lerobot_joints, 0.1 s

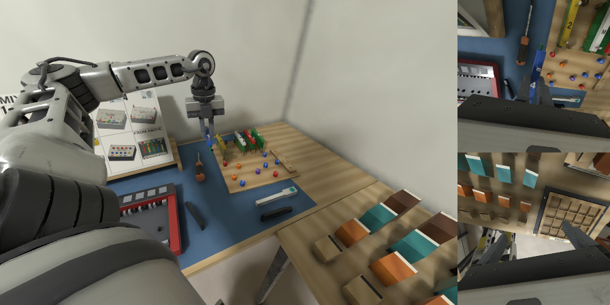R joints 30 102 -9 118 -70 103 -154, 296 -407 248, 0 0 -100, 0 -100 0, 110. L joints 123 74 -115 100 -80 95 78, 407 402 190, -1 -1 -100, 80 -59 0, 14. Torso joints 389. Base. Head 40 37. Camera 106 56 456, 61 51 -61, 64 -77 0
{"right_j1.pos": 29.8, "right_j2.pos": 102.0, "right_j3.pos": -8.9, "right_j4.pos": 118.2, "right_j5.pos": -70.2, "right_j6.pos": 103.4, "right_j7.pos": -153.6, "right_grip.pos": 100, "left_j1.pos": 122.8, "left_j2.pos": 73.9, "left_j3.pos": -115.0, "left_j4.pos": 99.5, "left_j5.pos": -79.5, "left_j6.pos": 95.3, "left_j7.pos": 77.7, "left_grip.pos": 13, "t1.pos": 388.8, "forward.pos": 0.0, "left.pos": 0.0, "turn_left.pos": 0.0, "pan.pos": 40.1, "tilt.pos": 37.2}

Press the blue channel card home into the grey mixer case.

{"right_j1.pos": 29.9, "right_j2.pos": 102.1, "right_j3.pos": -9.0, "right_j4.pos": 118.2, "right_j5.pos": -70.2, "right_j6.pos": 103.4, "right_j7.pos": -153.6, "right_grip.pos": 100, "left_j1.pos": 125.6, "left_j2.pos": 85.0, "left_j3.pos": -112.2, "left_j4.pos": 115.1, "left_j5.pos": -79.8, "left_j6.pos": 101.0, "left_j7.pos": 82.7, "left_grip.pos": 0, "t1.pos": 388.8, "forward.pos": -0.2, "left.pos": -0.1, "turn_left.pos": 0.0, "pan.pos": 40.0, "tilt.pos": 37.2}
